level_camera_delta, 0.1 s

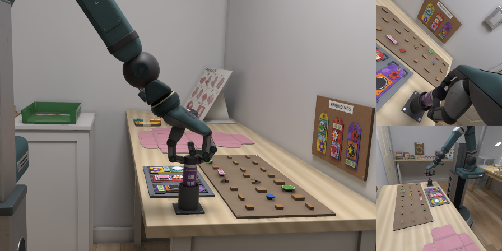R 16 246 905, 0 100 0, 99 0 11, 13, tips 17 26 107, 18 66 108, 6 44 68. Base. Camera 343, 1 17 99, 100 -4 0

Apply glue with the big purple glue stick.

R500495500500500500487t501507497i501492497m500500497 B500500500
